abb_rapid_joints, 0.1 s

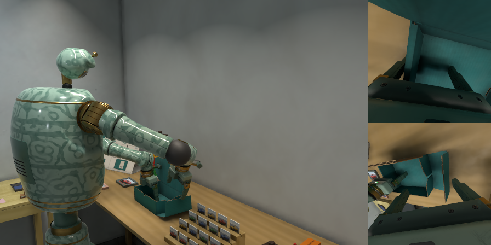R joints 56 58 -74 103 102 -70 65, 430 -228 892, 6 40 -91, -11 -91 -40, 109. L joints 53 6 -81 66 66 -86 78, 475 10 777, 17 -1 -99, -18 -98 -2, 99. Torso joints 388. Base. Camera -571 -1319 1459, 69 71 -17, 72 -70 -1
T_ROB_R: MoveAbsJ [55.6,57.8,-73.8,103.2,101.6,-69.5,65.0], vmax, fine, tool0;
T_ROB_R: g_MoveTo 109.0;
T_ROB_L: MoveAbsJ [53.1,5.6,-80.6,65.6,66.4,-85.8,77.9], vmax, fine, tool0;
T_ROB_L: g_MoveTo 98.6;
Set_torso [388.5];
Set_base [0.0,0.0,0.0];

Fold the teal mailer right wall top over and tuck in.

T_ROB_R: MoveAbsJ [50.1,56.2,-72.6,97.0,101.1,-61.7,57.8], vmax, fine, tool0;
T_ROB_L: MoveAbsJ [52.8,4.3,-81.4,63.5,65.2,-85.7,78.2], vmax, fine, tool0;
T_ROB_L: g_MoveTo 99.5;
